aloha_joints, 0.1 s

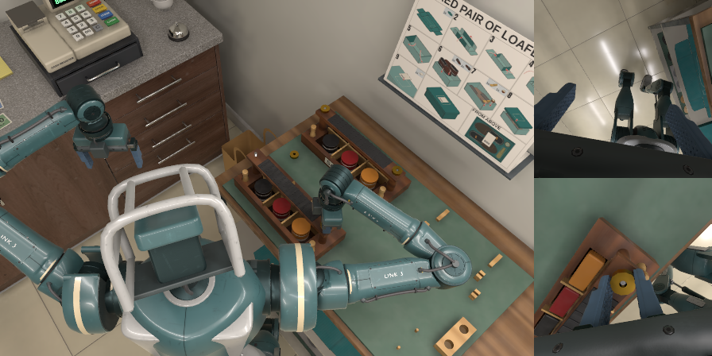R joints 76 86 -62 139 -80 99 -36, 280 -310 158, 0 1 -100, -100 1 0, 27. L joints 149 48 -116 109 131 -98 54, 356 216 344, 0 0 -100, 0 -100 0, 110. Torso joints 388. Base. Camera -295 -151 1254, 55 0 -83, -1 -100 0
[2.597, 0.839, -2.032, 1.896, 2.287, -1.710, 0.950, 1.00, 1.325, 1.507, -1.088, 2.430, -1.396, 1.731, -0.630, 0.24, 0.388, 0.000, 0.000, 0.000]

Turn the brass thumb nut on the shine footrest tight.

[2.596, 0.838, -2.032, 1.894, 2.287, -1.710, 0.949, 1.00, 1.308, 1.497, -1.076, 2.423, -1.399, 1.738, -0.142, 0.00, 0.388, 0.000, 0.000, 0.000]
